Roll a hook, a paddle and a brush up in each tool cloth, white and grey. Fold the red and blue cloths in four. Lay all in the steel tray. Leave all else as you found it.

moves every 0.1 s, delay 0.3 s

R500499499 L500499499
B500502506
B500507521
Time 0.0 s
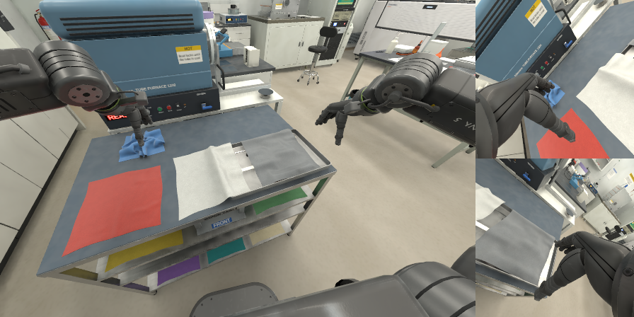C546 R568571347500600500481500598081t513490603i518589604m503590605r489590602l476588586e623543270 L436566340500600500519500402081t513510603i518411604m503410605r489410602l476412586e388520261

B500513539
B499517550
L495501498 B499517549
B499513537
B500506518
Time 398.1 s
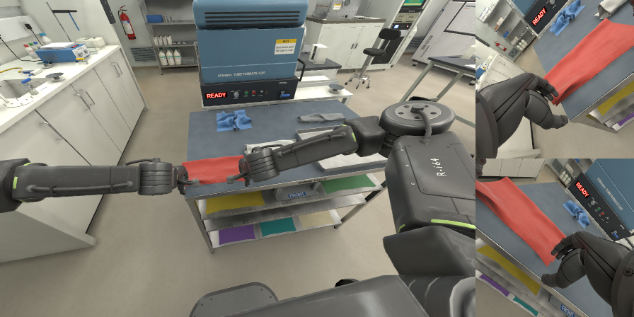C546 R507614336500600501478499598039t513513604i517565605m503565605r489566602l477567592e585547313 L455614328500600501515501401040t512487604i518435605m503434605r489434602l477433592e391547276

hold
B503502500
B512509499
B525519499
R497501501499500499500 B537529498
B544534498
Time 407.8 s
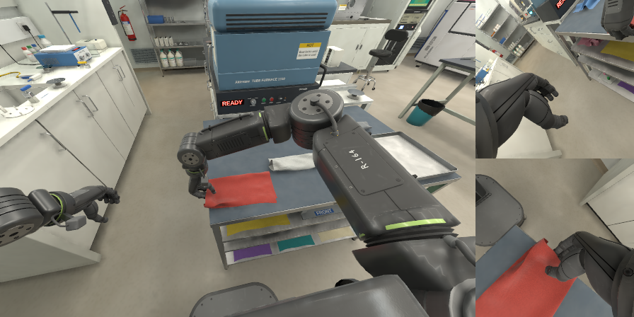C546 R477620324556582511419557484010t513529604i518550605m503552605r489549602l476551592e541545320 L413603301500600500502500400040t512487604i518434605m503434605r489434602l477433592e372554213

Rt500503500i500494500m500495500r500494500l501495500
Rt500503500i500494499m500495500r500494500l501495500
Rt500505500i500494498m500495500l500495500
R501500499i500494498m500495500l500497500
Ri500497499
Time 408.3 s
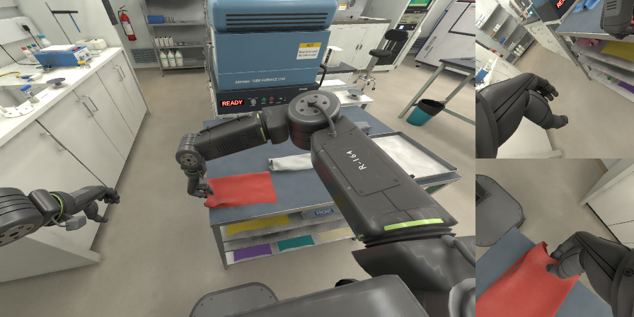C546 R476620324556582511419557484000t513532605i518544606m503544605r489542603l477544592e540545320 L413603301500600500502500400040t512487604i518434605m503434605r489434602l477433592e373554213

Rt500508497i499495498m500498498
Rt501514495i498492497m501497498
Rt501516494i498490496m501496497
hold
hold
R502495500499500501500
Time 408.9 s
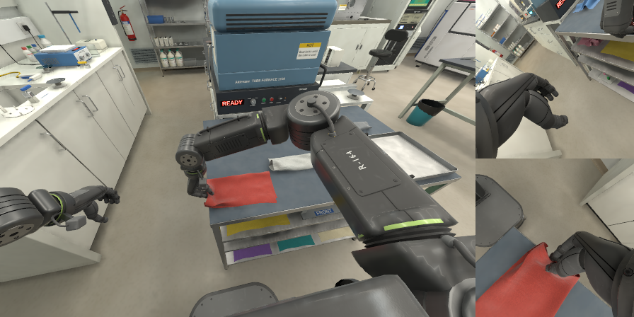C546 R476621324556582511419557484000t513532605i518543606m503541606r489539602l477540592e539545320 L413603301500600500502500400040t512487604i518434605m503434605r489434602l477433592e372554213

R504490500499500503500
R505486500499500504500
R506485500499500505500
R506484500499500505500e514492501
R506484500499500506500e516490500
R510482501499500508500
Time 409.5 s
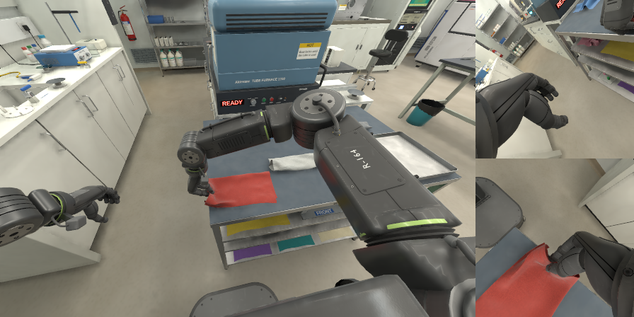C546 R477619324554583511418555484000t513532605i517543606m504541605r489539602l477540592e541544320 L413603301500600500502500400040t512487604i518434605m503434605r489434602l477433592e373554213

R514480501498500510500
R517478503498500512500
R518477503497500512500
R519477503497500513500
R518478502497500512500
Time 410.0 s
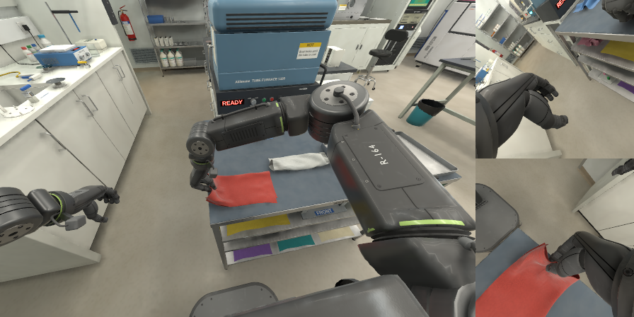C546 R480612324545589509413546483000t513532605i517543606m504541605r489539602l477540592e549541321 L413602301500600500502500400040t512487604i518434605m503434605r489434602l477433592e373554213

R513483501498500509500
R509490501
hold
hold
hold
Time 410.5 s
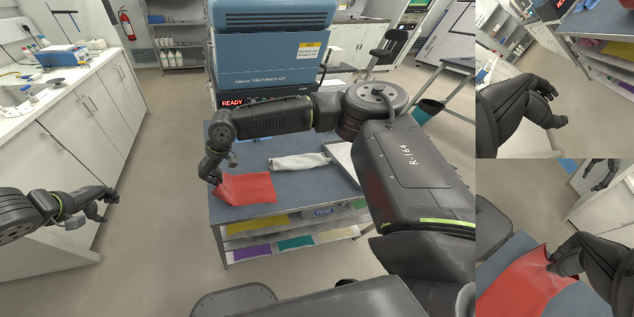C546 R485604325531595506407532481000t513532605i517543606m504541605r489539602l477540592e564540320 L413602301500600501502501400040t512487604i518434605m503434605r489434602l477433592e372554213

hold
R508496500499500505500
R515493502498500509500
R521490503497500513500
R524489504497500515500
R524489504497500515500
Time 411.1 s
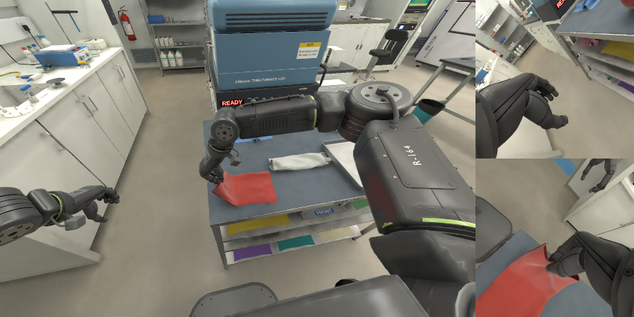C546 R486603326530595506407531481000t513532605i517543606m504541605r489539602l477540592e566540319 L413602301500600500502500400040t512487604i518434605m503434605r489434602l477433592e372554213

R524490504497500515500e542511485
R525493504497501514500
R526495504497500514500
R527498505497500513500m500496498
R527499505498500513500
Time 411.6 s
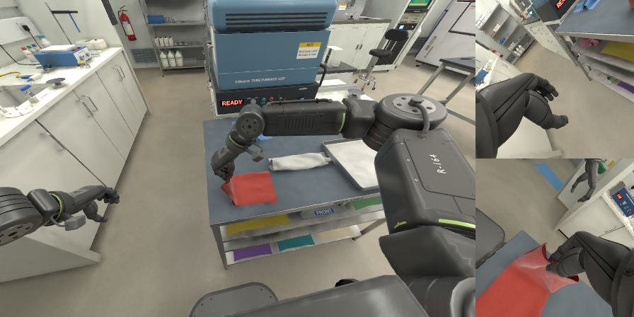C546 R493600327512599502403512480000t513532605i517543606m504541605r489539602l477540592e581545315 L413602301500600501502501400040t512487604i518434605m503434605r489434602l477433592e372554213

R527500505498500513500
R527500504498500513500
R526503504497500512500
R526507504497500512500
R525510504497500511500
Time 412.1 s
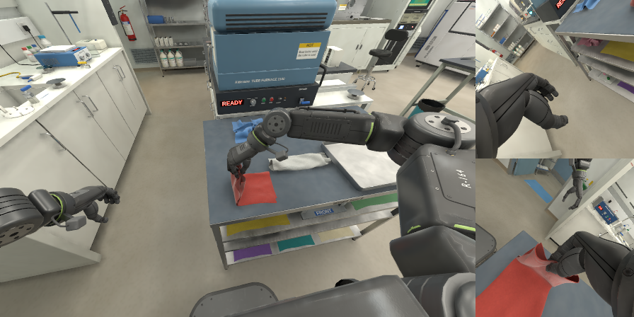C546 R502599329494600499402494480000t513532605i517543606m503541605r489539602l477540592e595551308 L413603301500600500502500400040t512487604i518434605m503434605r489434602l477433592e372554213

R525512504498500511500
R525512504498500510500
R525513504498500510500
R523514504498500510500e513510485
R521516503498500509500
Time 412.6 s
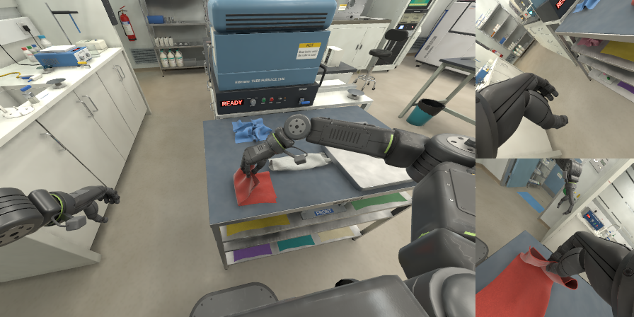C546 R511602331479598495404478481000t513532605i517543606m503541605r489539602l477540592e604557300 L413603301500600500502500400040t512487604i518434605m503434605r489434602l477433592e372554213

R520518503498500508500
R519518503499500508500
R519519503499500508500
R518518503499501507500
R515517502499501506500
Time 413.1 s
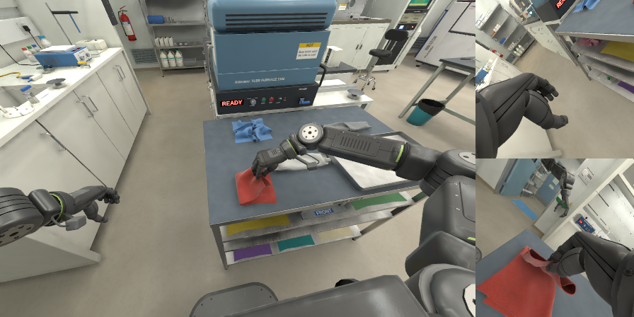C546 R518606332468594493408467481000t513532605i517543606m503541605r489539602l477540592e609561294 L413603301500600500502500400040t512487604i518434605m503434605r489434602l477433592e372554213

R512514501499500505500
R509513500499500504500
R508512501499500503500
R507512501499500503500
R506511501499500503500
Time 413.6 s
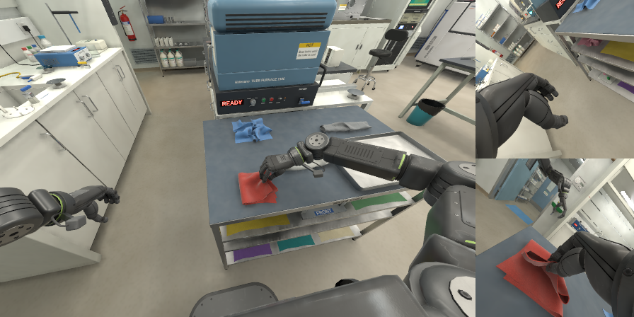C546 R525614333458590492411457483000t513532605i517543606m503541605r489539602l477540592e611565291 L413603301500600500502500400040t512487604i518434605m503434605r489434602l477433592e372554213

R505508500
hold
hold
hold
hold
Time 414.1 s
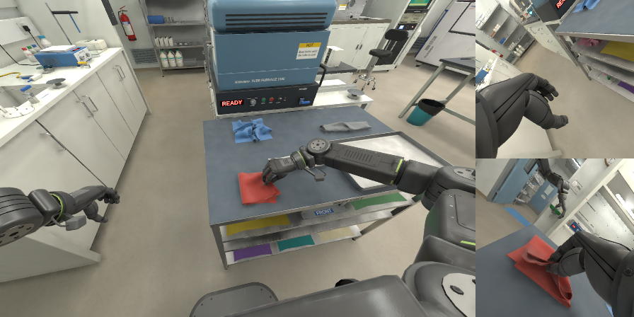C546 R528618334454588491413453483000t513532605i517543606m503541605r489539602l477540592e611568290 L413603301500600500502500400040t512487604i518434605m503434605r489434602l477433592e372554213

R499501499501500499500t502520492i499488495m500495497
R498501499501500498500t502521491m500494497
R496502499501500497500t503522491
R496502498501500497500t503521492i502487495
R497502499501500495500t503516494i503491496m502498498r500502500l500502500
R499500499502500493500t502508497i503495498m501501499r500504500l500503500
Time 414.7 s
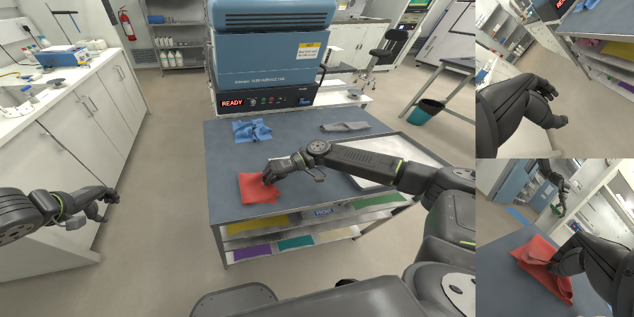C546 R528619334455589491413454483000t511532605i514543605m502540605r489539602l477540592e611568290 L413603301500600500502500400040t512487604i518434605m503434605r489434602l477433592e372554213

R500499499502500491500t501497499i502509501m500509500r500510500l500510500
R501499499502500491500t500503499i501503500m500504500r500505500l500505500
R501499499502500491500t501498499i501509499m500508501r500507500l500508500
R501499500502500491500t501500499m501502500r500502500l500503500
R501499500502500490500t500494500i501513499m500506500r500507500l500506500e498490505
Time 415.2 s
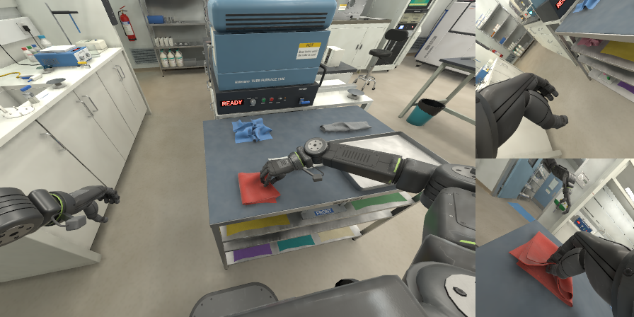C546 R527620334461592492410460482000t512530605i517542605m503543605r489543602l477544592e611567291 L413603301500600500502500400040t512487604i518434605m503434605r489434602l477433592e372554213

R501499500502500490500t500498500i500504500m500502500r500503500l500503500
R503499500502500490500t500493500i500505500m500507500r500507500l500507500
R505499500502500490500t500496500i500501500m500504500r500504500l500504500
R508499501502500490500t500493500i500505500m500506500r500507500l500507500
R509500501502500490500t500497500i500502500m500503500r500503500l500503500
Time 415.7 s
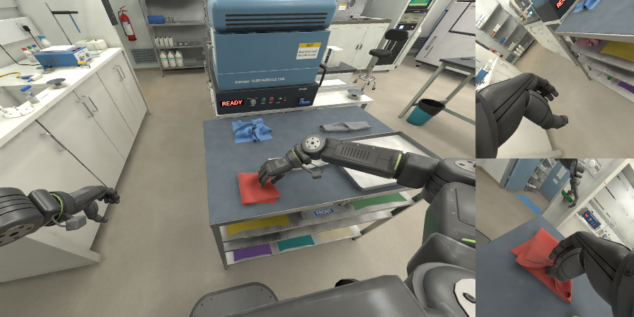C546 R528620334474596495405474481013t513528604i518554605m503551605r489552602l477553592e610564293 L413603301500600500502500400040t512487604i518434605m503434605r489434602l477433592e372554213

R509499501502500490500t500496500i500503500m500504500r500504500l500504500
R509499500502500491500i500502500
R510499501502500492500
R511499501501500494500t500498500i500502500m500501500r500501500l500501500
R512499502501500495500
